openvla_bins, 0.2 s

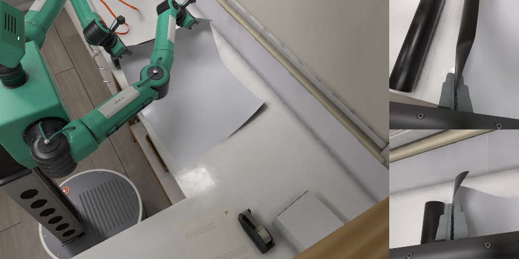R 7 -496 1487, 55 -6 83, 56 77 -32, 2. L -279 -331 1386, 40 13 91, 56 75 -35, 2. Camera 1134, -1 -58 -82

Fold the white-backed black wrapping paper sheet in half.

134 116 93 112 138 122 1 134 116 94 113 137 124 0
